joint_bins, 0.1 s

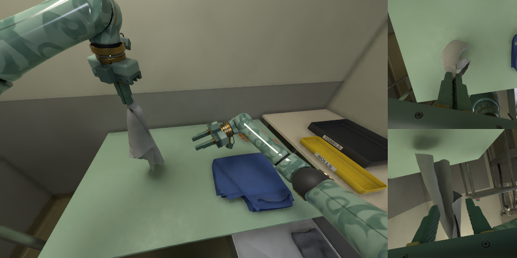R joints 53 27 -39 71 142 -93 -47, 536 -78 1022, -11 94 -31, -99 -11 1, 45. L joints 112 24 -77 78 144 -140 -97, 543 141 1230, 16 5 -99, -41 -90 -12, 3. Torso joints 358. Base. Head -8 38. Camera 145 -12 1407, 78 -11 -62, -14 -99 0

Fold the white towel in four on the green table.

129 126 128 124 130 125 126 97 127 128 130 130 130 125 120 10 128 128 128 128 128 128
